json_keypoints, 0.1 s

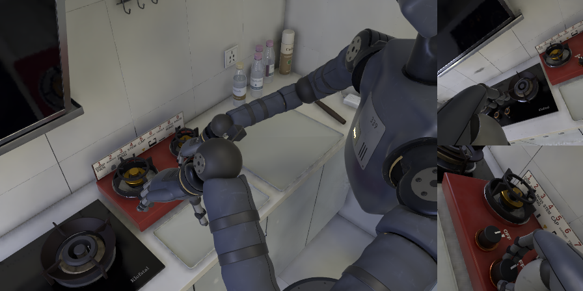R 549 -295 89, 2 -1 -100, 100 -5 2, 27, tips 15 25 124, 24 67 125, 7 67 125, -10 42 56, -22 41 51. L 491 151 436, 1 0 -100, -91 41 -1, 96, tips 15 12 123, 21 -106 124, 4 -106 125, -13 -107 122, -28 -104 102. Base. Camera 356 603 1026, 8 -73 -67, -100 -8 -3
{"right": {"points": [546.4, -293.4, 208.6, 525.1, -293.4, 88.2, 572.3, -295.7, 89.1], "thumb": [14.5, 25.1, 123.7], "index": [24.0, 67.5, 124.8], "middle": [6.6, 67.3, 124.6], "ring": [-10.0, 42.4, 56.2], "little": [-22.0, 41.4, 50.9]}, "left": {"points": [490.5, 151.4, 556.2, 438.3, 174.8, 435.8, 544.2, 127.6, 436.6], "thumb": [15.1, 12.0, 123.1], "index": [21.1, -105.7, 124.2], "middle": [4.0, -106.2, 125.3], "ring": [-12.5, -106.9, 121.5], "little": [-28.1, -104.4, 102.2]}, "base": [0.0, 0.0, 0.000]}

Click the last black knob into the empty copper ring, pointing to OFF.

{"right": {"points": [546.5, -293.3, 191.5, 530.9, -293.6, 71.4, 563.4, -295.2, 71.6], "thumb": [18.3, 54.8, 113.2], "index": [21.6, 52.9, 121.1], "middle": [6.1, 54.1, 119.9], "ring": [-10.5, 41.9, 56.7], "little": [-21.6, 41.4, 50.8]}, "left": {"points": [493.7, 150.5, 555.1, 441.2, 174.0, 434.9, 547.1, 126.8, 435.4]}}
